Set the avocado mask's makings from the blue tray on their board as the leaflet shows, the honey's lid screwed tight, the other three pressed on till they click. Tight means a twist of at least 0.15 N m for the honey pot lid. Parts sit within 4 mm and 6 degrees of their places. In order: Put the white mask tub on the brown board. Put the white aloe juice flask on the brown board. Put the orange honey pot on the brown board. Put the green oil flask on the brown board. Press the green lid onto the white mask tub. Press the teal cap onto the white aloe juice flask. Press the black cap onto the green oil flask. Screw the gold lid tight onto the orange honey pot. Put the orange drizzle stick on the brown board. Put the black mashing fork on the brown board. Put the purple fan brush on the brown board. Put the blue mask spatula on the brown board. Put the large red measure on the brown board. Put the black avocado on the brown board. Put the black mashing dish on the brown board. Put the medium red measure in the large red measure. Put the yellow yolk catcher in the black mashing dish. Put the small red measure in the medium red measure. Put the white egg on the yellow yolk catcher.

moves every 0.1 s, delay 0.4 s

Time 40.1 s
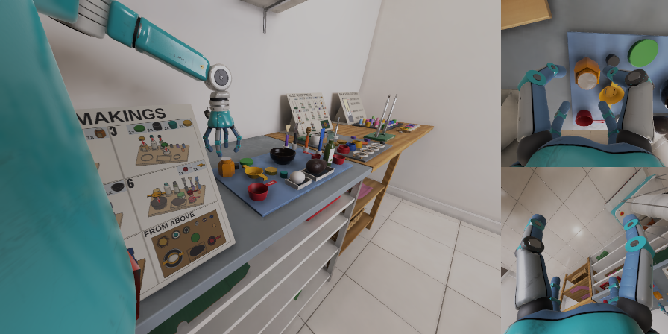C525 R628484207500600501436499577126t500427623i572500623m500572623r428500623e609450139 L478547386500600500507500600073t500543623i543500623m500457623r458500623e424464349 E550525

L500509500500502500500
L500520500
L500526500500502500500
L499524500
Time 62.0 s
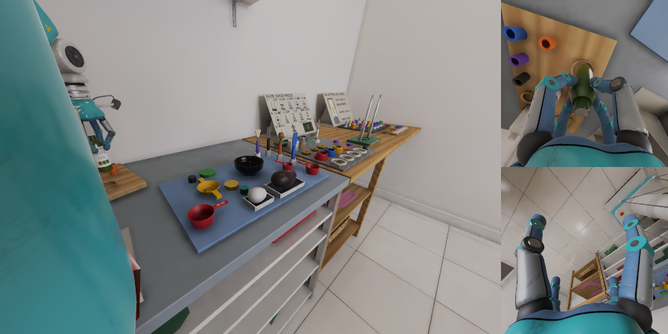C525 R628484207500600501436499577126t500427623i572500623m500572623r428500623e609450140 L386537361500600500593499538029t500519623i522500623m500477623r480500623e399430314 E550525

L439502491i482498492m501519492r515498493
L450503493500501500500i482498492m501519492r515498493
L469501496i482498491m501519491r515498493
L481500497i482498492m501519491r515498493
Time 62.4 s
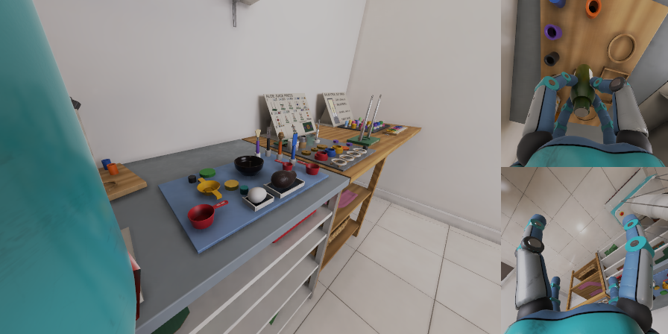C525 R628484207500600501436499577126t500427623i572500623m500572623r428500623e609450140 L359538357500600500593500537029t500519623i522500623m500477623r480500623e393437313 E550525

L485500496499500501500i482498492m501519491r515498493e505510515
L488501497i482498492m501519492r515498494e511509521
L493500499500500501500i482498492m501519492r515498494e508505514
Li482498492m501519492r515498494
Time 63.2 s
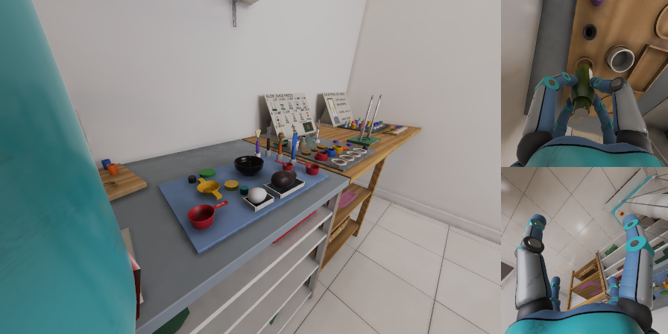C525 R628484207500600501436500577126t500427623i572500623m500572623r428500623e609450139 L341540354500600500593500536029t500519623i522500623m500477623r480500623e393448322 E550525

L503516498499500502500i482497492m502520491r515497493
L502518499i482497492m502520491r515497493
L500515499500500501500i482497492m502520491r515497493
L499511499i482497492m502520491r515497493
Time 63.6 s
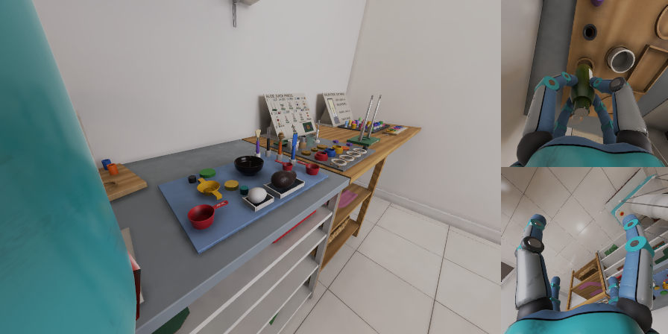C525 R628484207500600501436499577126t500427623i572500623m500572623r428500623e609450140 L341542354499600499593501536029t500519623i522500623m500477623r480500623e394449323 E550525

L500507499i482497492m502520491r515497493
L500503500i482497492m502520491r515497493
Li482497492m502520491r514497493
Li482497492m502520491r514497493
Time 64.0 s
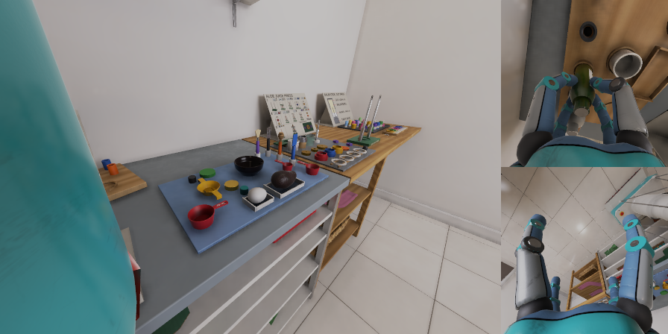C525 R628484207500600501436499577126t500427623i572500623m500572623r428500623e609450139 L341549353497600499593503536029t500519623i522500623m500477623r480500623e395453328 E550525

L500499500t500489495i482497491m502520491r514497493
Li482497492m502520491r514497494
Li482497492m502520491r514497494
Lt500494498i489498496m501511496r508498497
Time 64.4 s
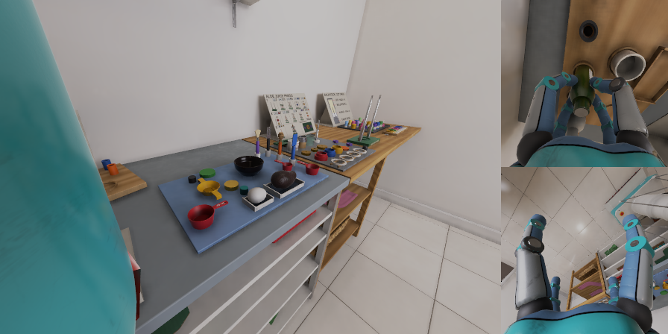C525 R628484207500600501436499577126t500427623i572500623m500572623r428500623e609450140 L341550354497600499593503536029t500519623i522500623m500477623r480500623e396454329 E550525

Lt500499500i499500500m500501500r501500500
Lt500501500i501500500m500499500r499500500
Lt500503500i502500500m500498500r498500500
Lt500504499i503500499m500497499r496500499
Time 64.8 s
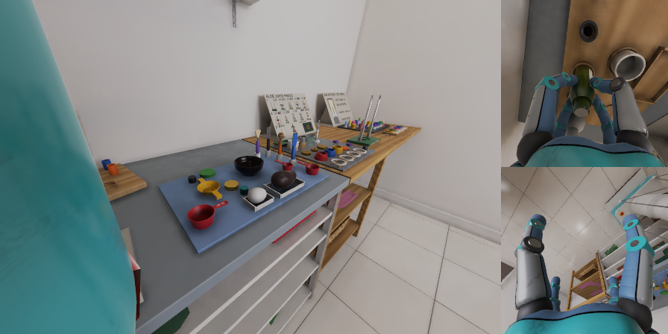C525 R628484207500600501436499577126t500427623i572500623m500572623r428500623e609450140 L341550354497600499593503536030t500519623i523500623m500476623r480500623e396454328 E550525

Lt500509499i507500499m500494499r493500499
Lt500515500i514500500m500486500r485500500
Lt500520500i520500500m500481500r480500500
Li514500500m500487500
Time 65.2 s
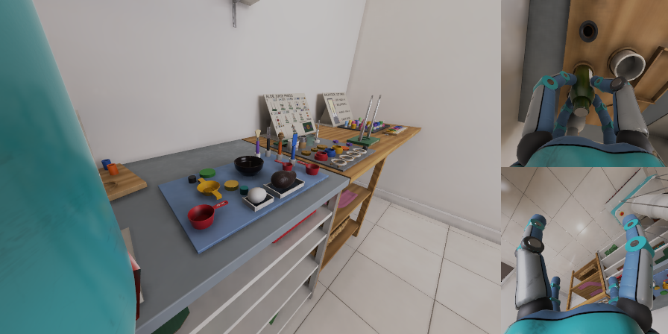C525 R628484207500600501436499577126t500427623i572500623m500572623r428500623e609450140 L342550354497600499593503536035t500522624i525500623m500474624r478500623e396454328 E550525

Lr490500500
hold
hold
L500494500
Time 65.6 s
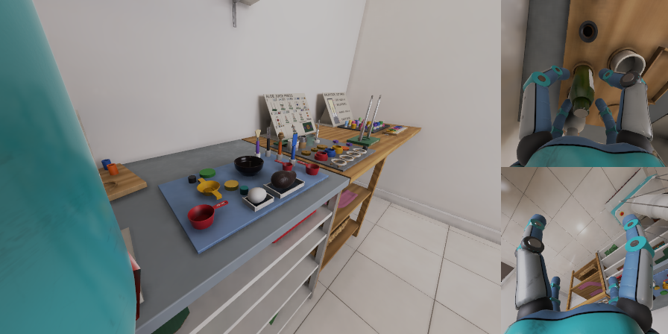C525 R628484207500600501436499577126t500427623i572500623m500572623r428500623e609450140 L342550354497600499593503536071t500542623i542500623m500458623r460500623e396454329 E550525

L499484500e498489494
L500470500e499478488
L503455500e501467483
L517457504500500499500
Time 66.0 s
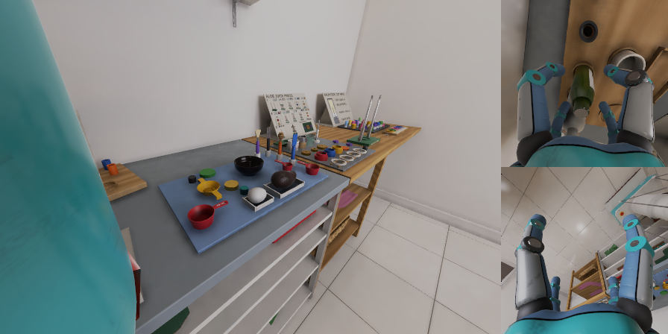C525 R628484207500600501436500577126t500427623i572500623m500572623r428500623e609450139 L342549354497600499593503536075t500544623i544500623m500456623r456500623e396454328 E550525

L537477509
L553497514
L558506517
L559509517
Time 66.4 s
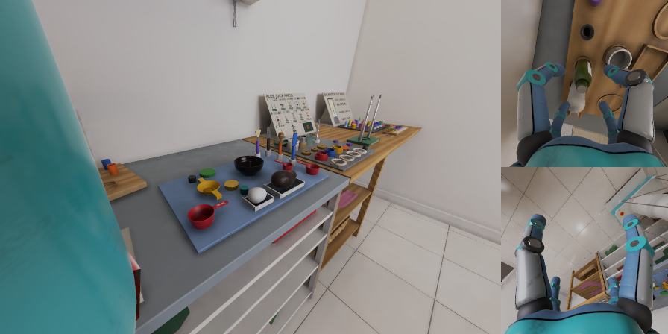C525 R628484207500600501436499577126t500427623i572500623m500572623r428500623e609450140 L344534354497600499593503536075t500544623i544500623m500456623r456500623e396441322 E550525

L559510516500500499500
L559510515
L559510515
L559510516500500499500
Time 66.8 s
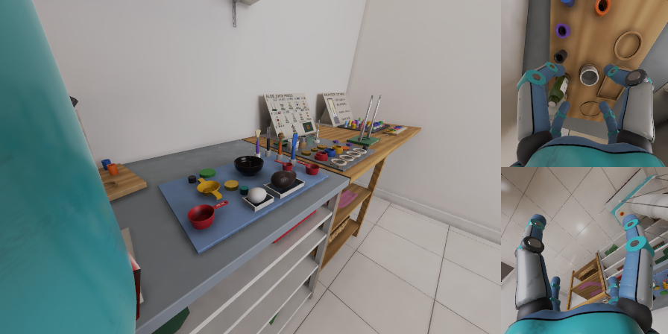C525 R628484207500600501436500577126t500427623i572500623m500572623r428500623e609450140 L368536361497600499593503536075t500544623i544500623m500456623r456500623e401433320 E550525

L558510516
L559510516
L559510515501500499500
L559510515
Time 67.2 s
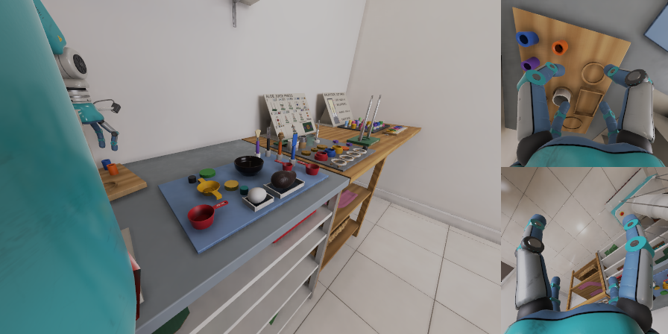C525 R628484207500600501436500577126t500427623i572500623m500572623r428500623e609450140 L393541368498600499593502536075t500544623i544500623m500456623r456500623e406432324 E550525

L559510515
L558510515500500498500
L554508514
L551507515e471577510
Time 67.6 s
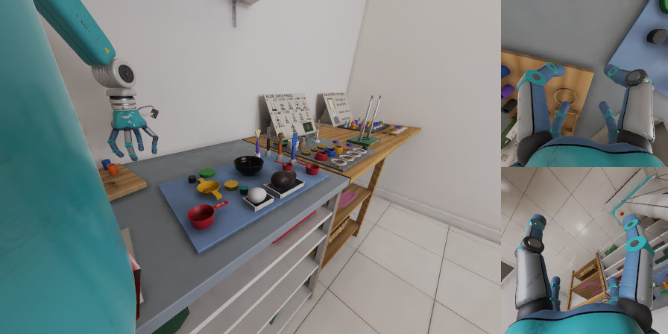C525 R628484207500600501436499577126t500427623i572500623m500572623r428500623e609450140 L418546375498600499594502535075t500544623i544500623m500456623r456500623e410437330 E550525

L549506517501499499500
L552507516
L543507511
L531504507501500500500
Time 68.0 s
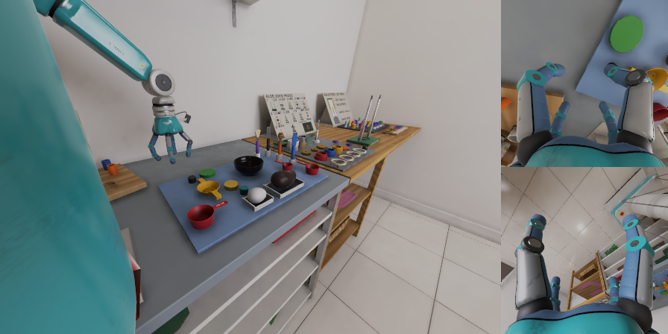C525 R628484207500600501436499577126t500427623i572500623m500572623r428500623e609450140 L441551381500600499594501535076t500544623i544500623m500456623r456500623e401459335 E550525

L515501503
hold
hold
L499500499500500500500
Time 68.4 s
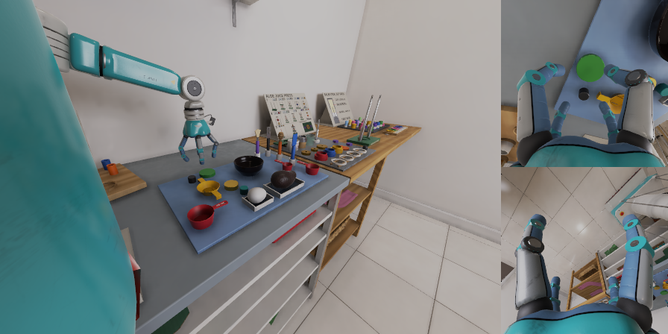C525 R628484207500600501436499577126t500427623i572500623m500572623r428500623e609450139 L460554386500600499593500536076t500544623i544500623m500456623r456500623e407482341 E550525

L499509499
L499520499500500501500
L499525499
L500524500
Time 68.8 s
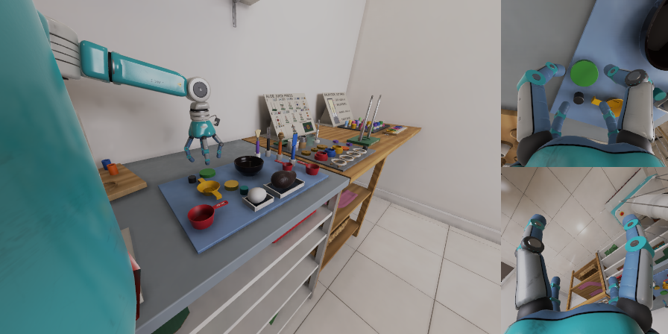C525 R628484207500600501436499577126t500427623i572500623m500572623r428500623e609450139 L461555386500600500593500536076t500544623i544500623m500456623r456500623e407483341 E550525

L499518499
L499512499
L500506500
hold
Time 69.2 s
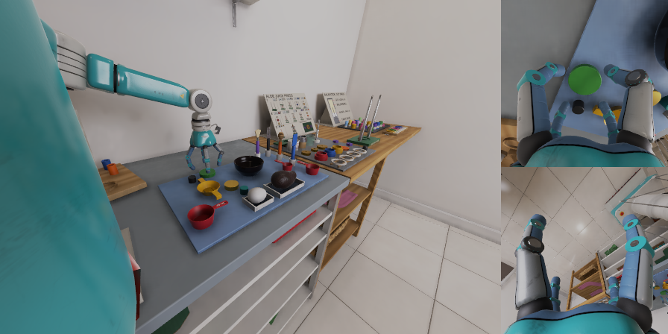C525 R628484207500600501436499577126t500427623i572500623m500572623r428500623e609450139 L461565386499600500593501536076t500544623i544500623m500456623r456500623e409489341 E550525

hold
hold
Lt500492500i492500500m500508500r508500500
Lt500488500i488500500m500512500r512500500
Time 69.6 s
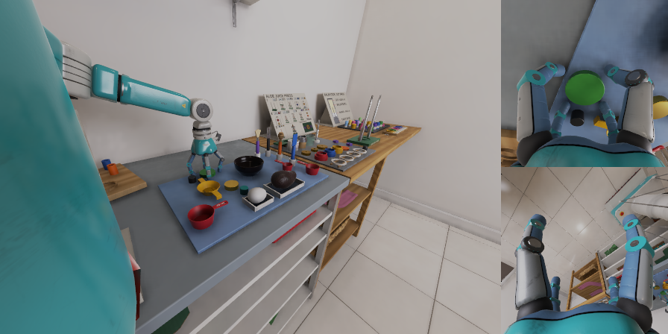C525 R628484207500600501436499577126t500427623i572500623m500572623r428500623e609450139 L461569386499600500593501536076t500544623i544500623m500456623r456500623e410491341 E550525

Lt500488500i488500500m500512500r512500500
L499498499t500490500i489500500m500511500r511500500
Lt500491497i487500496m500514496r513500496
Lt500478490i469500486m500532485r531500486
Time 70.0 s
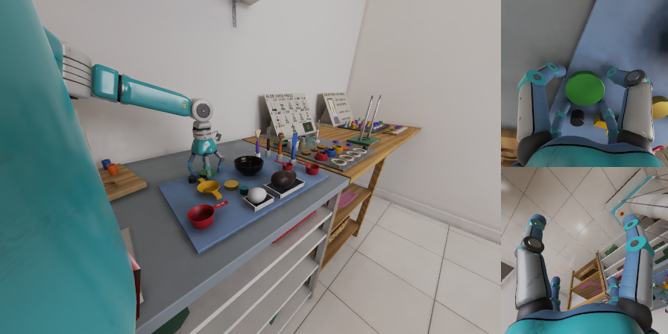C525 R628484207500600501436499577126t500427623i572500623m500572623r428500623e609450139 L461569386499600500593501536064t500538623i539500623m500461623r461500623e410491341 E550525

Lt500467481i456500471m500545470r544500471
Lm500544470r544500471
Lt500467481i456500470m500545469r544500470
hold
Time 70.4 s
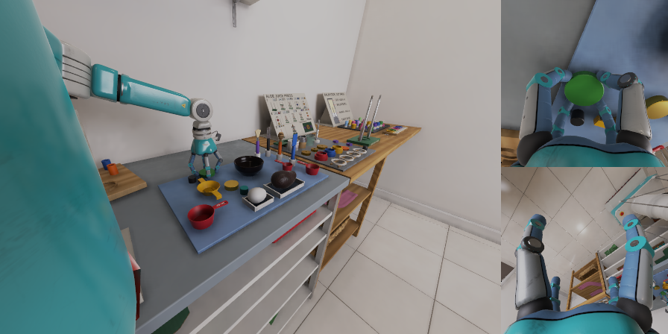C525 R628484207500600501436499577126t500427623i572500623m500572623r428500623e609450140 L461569386499600500593501536050t500531623i532500623m500468623r468500623e410491341 E550525

L500492500
L500482500500499500500
L491473497500496500500
L476469491500493500500
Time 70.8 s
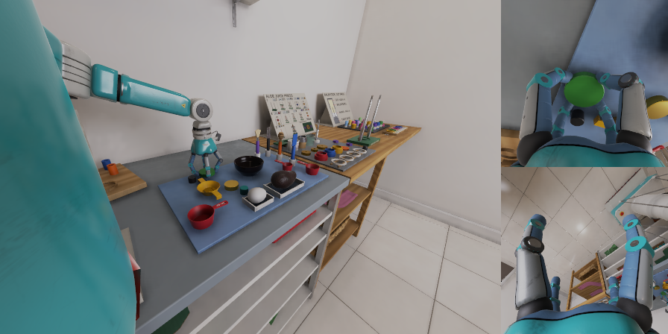C525 R628484207500600501436499577126t500427623i572500623m500572623r428500623e609450140 L461569386499600500593501536049t500530622i531500622m500469622r469500622e410491341 E550525

L460473486500490500500
L451481482500489500500e481432483
L447489479499490500500e502418486
L446491478499490500500e523416489
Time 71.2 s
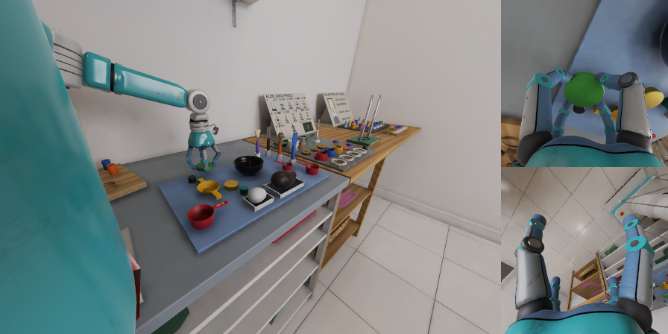C525 R628484207500600501436499577126t500427623i572500623m500572623r428500623e609450139 L456559385499600500591501541049t500530622i531500622m500468622r469500622e405482340 E550525

L443490480500489500500e529433490
L441490481501489500500e519455488
L440489481501488499500
L442490480500488499500
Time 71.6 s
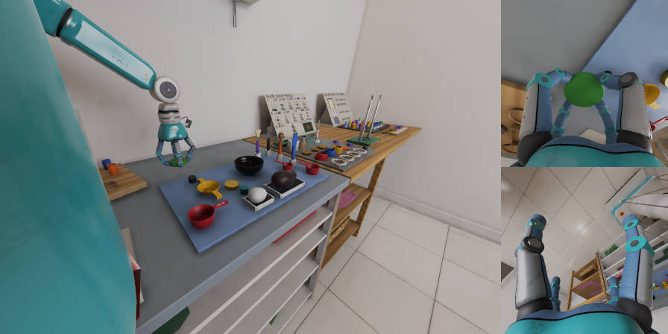C525 R628484207500600501436500577126t500427623i572500623m500572623r428500623e609450140 L434554376499600499584501555049t500530622i531500622m500468622r469500622e405450334 E550525

L442491479499489500500
L441491478499489501500
L440491478500489501500
L441490479500489500500
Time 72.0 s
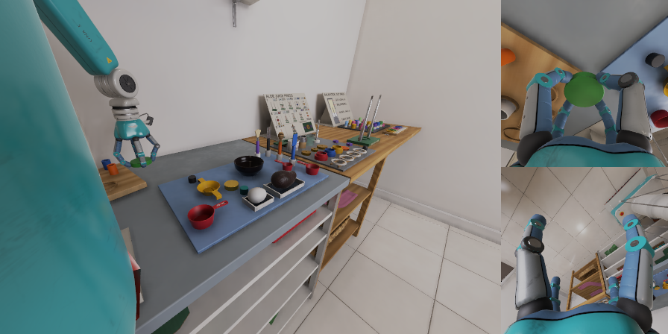C525 R628484207500600501436500577126t500427623i572500623m500572623r428500623e609450140 L409550368500600500573500568049t500530622i531500622m500468622r469500622e409435328 E550525

L442490479500489500500
L444491479500490500500
L450492481500491500500
L462494486499493500500
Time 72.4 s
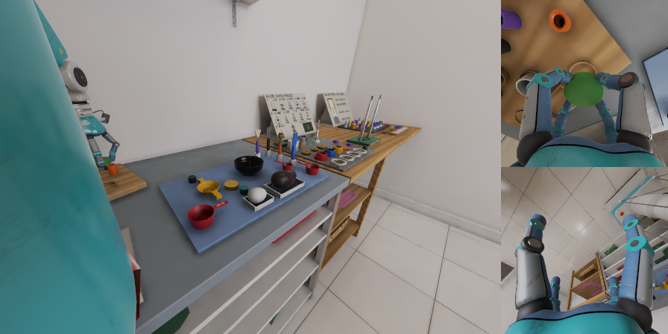C525 R628484207500600501436499577126t500427623i572500623m500572623r428500623e609450140 L384546359500600500561500579049t500530622i531500622m500468622r469500622e403433322 E550525

L475496491499496501500
L488497496500498501500
hold
hold
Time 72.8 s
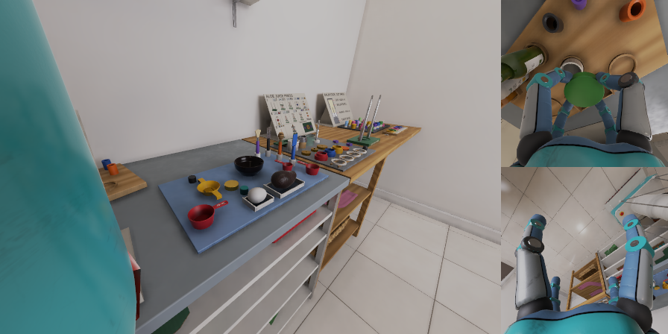C525 R628484207500600501436499577126t500427623i572500623m500572623r428500623e609450140 L364543351500600500550500587049t500530622i531500622m500468622r469500622e399435319 E550525

hold
L500511501
L501523502500500499500
L501530502
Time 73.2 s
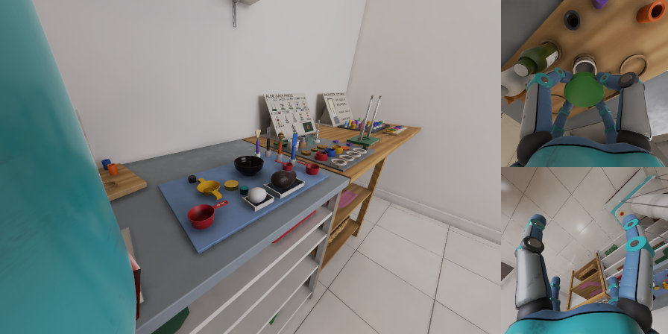C525 R628484207500600501436499577126t500427623i572500623m500572623r428500623e609450140 L361543350500600500548500588049t500530622i531500622m500468622r469500622e398435319 E550525

L500530501
L500524500
L500516499
L499510499
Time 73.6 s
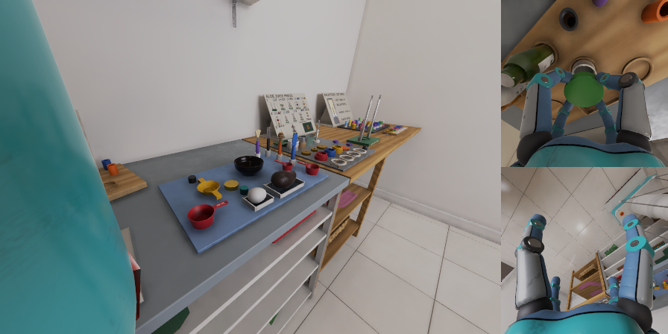C525 R628484207500600501436499577126t500427623i572500623m500572623r428500623e609450139 L361551351500600500548500588049t500530622i531500622m500468622r469500622e397441323 E550525

L500507500
L500506500
L500508500
L500507500t500468482i457499472r544499470
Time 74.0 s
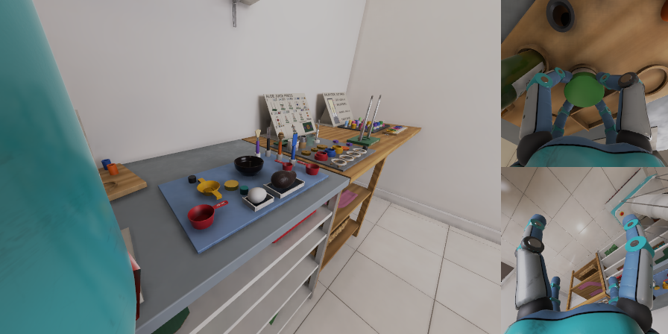C525 R628484207500600501436499577126t500427623i572500623m500572623r428500623e609450140 L361560351500600500548500587049t500530622i531500622m500468622r469500622e396448326 E550525

hold
L500503500
L500499500
L500498500t500468481i456500471
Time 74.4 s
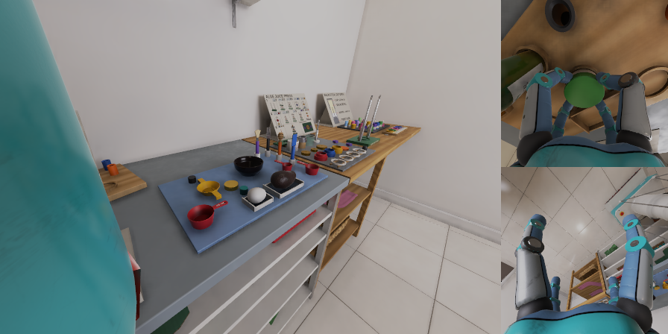C525 R628485207500600501436499577126t500427623i572500623m500572623r428500623e609450140 L361560351500600500548500588048t500530622i531500622m500469622r469500622e396449327 E550525

hold
hold
Lt500474488i464500481m500537480r536500481
Lt500491497i486500496m500514496r514500496
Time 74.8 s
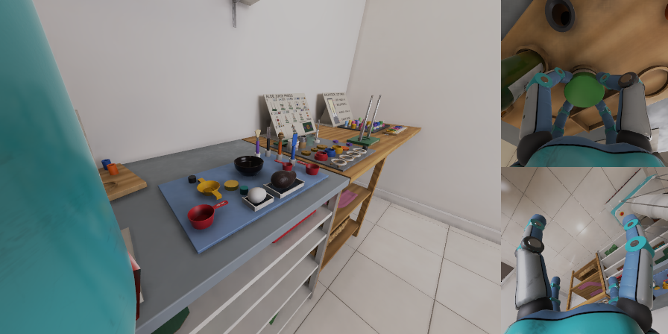C525 R628484207500600501436500577126t500427623i572500623m500572623r428500623e609450140 L361560350500600500548500587048t500530622i531500622m500469622r469500622e397448326 E550525

Lt500501500i500500501m500500501r499500500
Lt500502500i502500500m500499500r498500500
Lt500503500i502500500m500498500r498500500
Lt500503500i503500500m500497500r497500500
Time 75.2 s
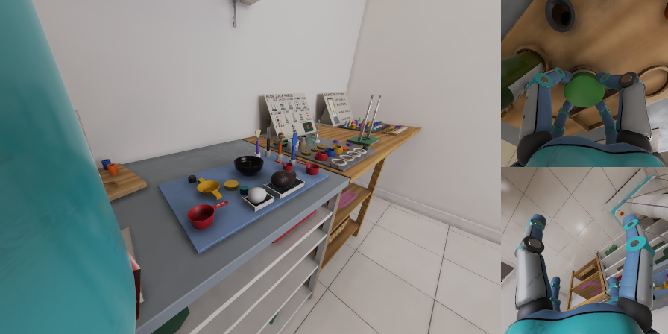C525 R628484207500600501436499577126t500427623i572500623m500572623r428500623e609450140 L361560350500600500548500587049t500531622i531500622m500468622r469500622e397448326 E550525

Lt500508500i508500500m500492500r492500500
hold
Lt500505501m500495500r495500501
hold
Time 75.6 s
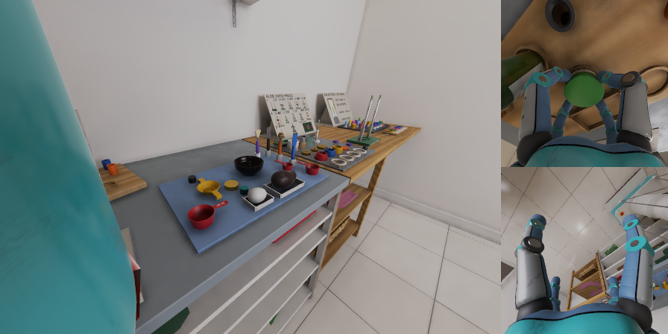C525 R628484207500600501436499577126t500427623i572500623m500572623r428500623e609450140 L361560350500600500548500587056t500534622i534500622m500465623r466500622e397448326 E550525

L500497500i501500501
L500487500
L500474500
L502459503500498500500
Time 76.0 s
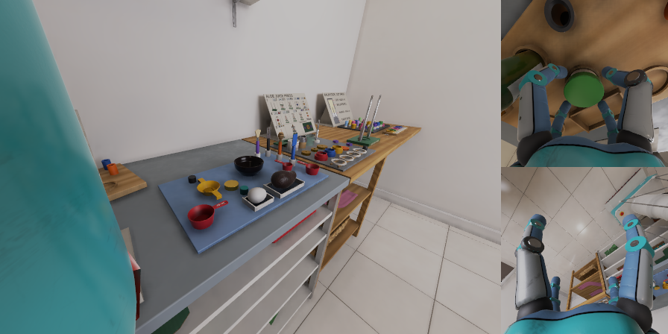C525 R628484207500600501436499577126t500427623i572500623m500572623r428500623e609450140 L361560350500600500548500587069t500541623i541500622m500459623r459500623e397448326 E550525

L507452509500496500500
L519463523500495500500
L531480538500494499500
L538494547500493499500
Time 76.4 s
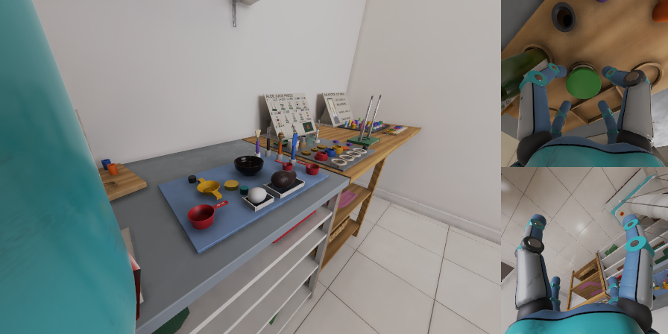C525 R628484207500600501436500577126t500427623i572500623m500572623r428500623e609450140 L362550351500600500547500588070t500541623i542500623m500459623r459500623e397441322 E550525

L540500549500493500500
L541502547500494500500
L542503547500494500500
L545504544500493499500
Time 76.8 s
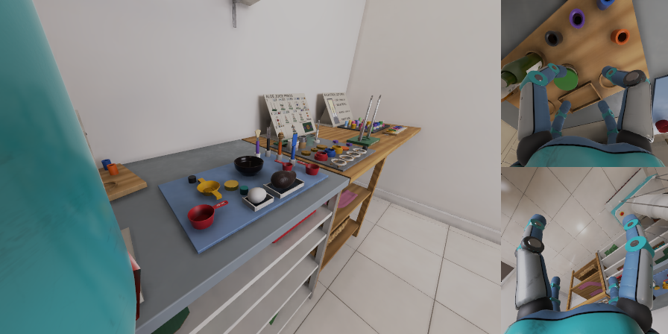C525 R628484207500600501436500577126t500427623i572500623m500572623r428500623e609450139 L373540366501600500540499592070t500541623i542500623m500459623r459500623e402436323 E550525

L549504539500493499500
L553503534500494500500
L555503529501494500500
L557504523501493500500
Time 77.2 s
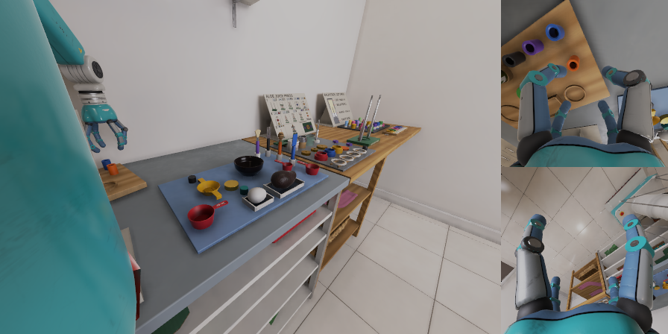C525 R628484207500600501436499577126t500427623i572500623m500572623r428500623e609450139 L391542385500600500531500595070t500541623i542500623m500459623r459500623e403444330 E550525

L559504516500493500500
L562504507500494500500
L562505498501494500500
L561505489501493500500
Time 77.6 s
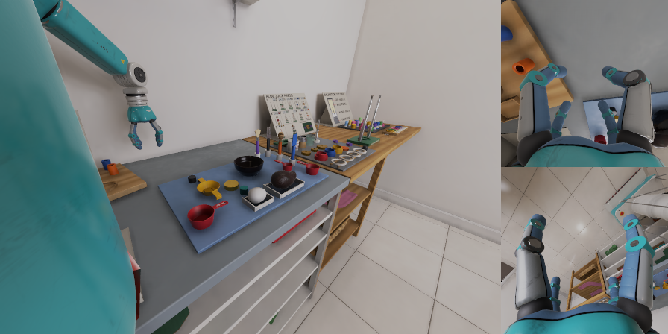C525 R628484207500600501436499577126t500427623i572500623m500572623r428500623e609450139 L415545398500600500522500598070t500541623i542500623m500459623r459500623e403457335 E550525

L559504482500493500500
L557504476500494500500
L555505471500494500500
L552504465500494499500
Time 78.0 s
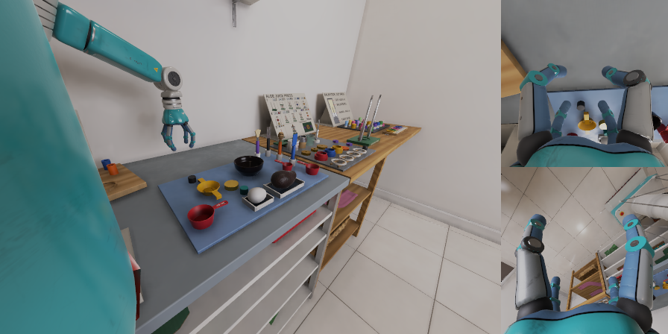C525 R628484207500600501436499577126t500427623i572500623m500572623r428500623e609450139 L442548398500600500513500599070t500541623i542500623m500459623r459500623e407468340 E550525

L549503461499494499500
L547503458499494500500
L545504457500494500500
L542504457500494500500
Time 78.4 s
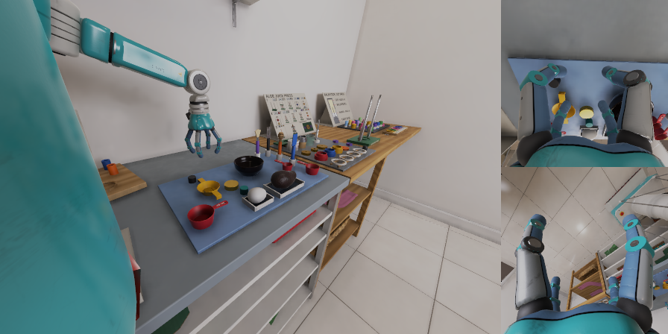C525 R628484207500600501436500577126t500427623i572500623m500572623r428500623e609450139 L465550387500600501504499600070t500541623i542500623m500459623r459500623e411473344 E550525

L539504458500494500500
L530502465500495500500
L521501474499496499500
L510501486
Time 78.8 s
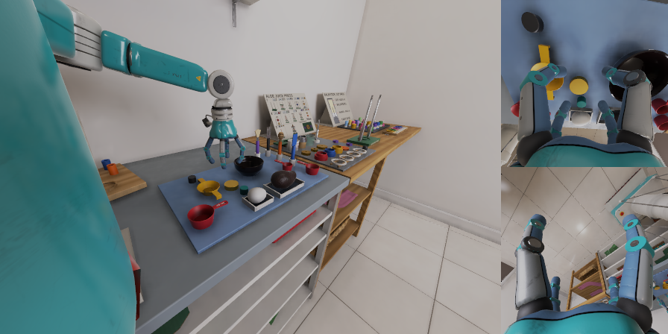C525 R628484207500600501436500577126t500427623i572500623m500572623r428500623e609450140 L485552368500600501495499600070t500541623i542500623m500459623r459500623e418480347 E550525

L503499495500499500500
hold
hold
Lt500496500i496500500m500504500r504500500
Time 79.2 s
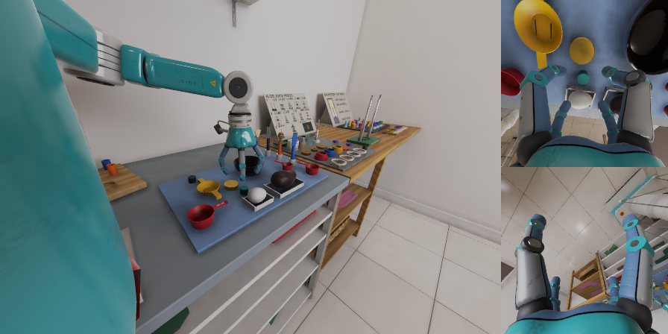C525 R628484207500600501436499577126t500427623i572500623m500572623r428500623e609450140 L495554357500600500490500599070t500541623i542500623m500459623r459500623e424486349 E550525

L499499500t500488500i488500500m500512500r512500500
Lt500488500i488500500r512500500
Lt500490500i488500500m500511500r511500500
Lt500496499i493500498m500506499r507500498
Lt500497500i496500500m500502500r504500500
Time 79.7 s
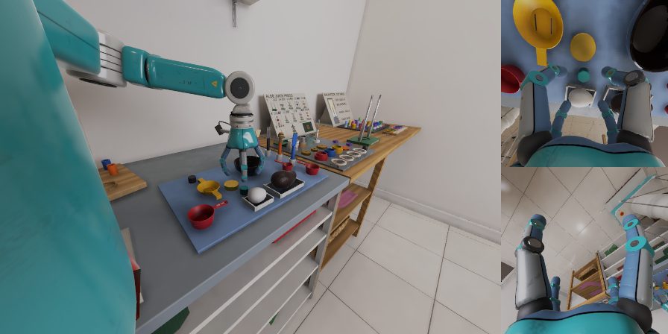C525 R628484207500600501436499577126t500427623i572500623m500572623r428500623e609450139 L495554357500600501489500599062t500537623i538500624m500462623r462500624e425486349 E550525

Lt500496499i495500498m500504499r505500498
Lt500491497i488500496m500511496r512500496
L500500500t500498499i497500499m500503499r503500499
L499509500t500503502i504500502m500498502r496500502
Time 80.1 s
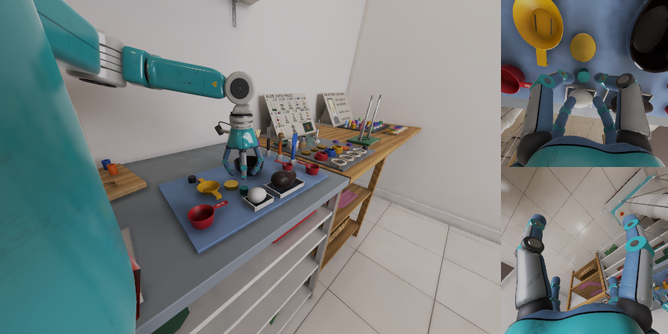C525 R628484207500600501436499577126t500427623i572500623m500572623r428500623e609450139 L495554357500600500489500599042t500527623i527500623m500472623r473500623e425486349 E550525

L499519500499500501500t500505502m500495503
L499524500
L500524500
L500519500
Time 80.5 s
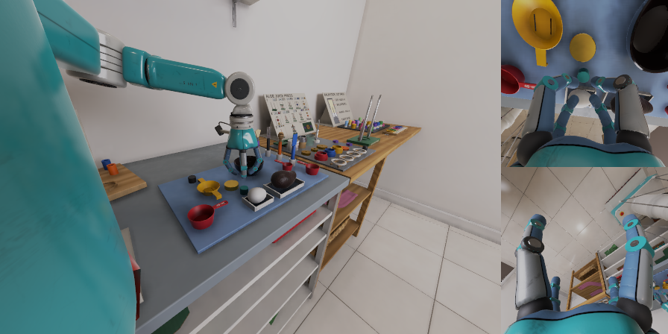C525 R628484207500600501436499577126t500427623i572500623m500572623r428500623e609450140 L495556357500600500489500599034t500524622i522500622m500477622r478500622e425487349 E550525

L499512499
L499505499
hold
L500499500
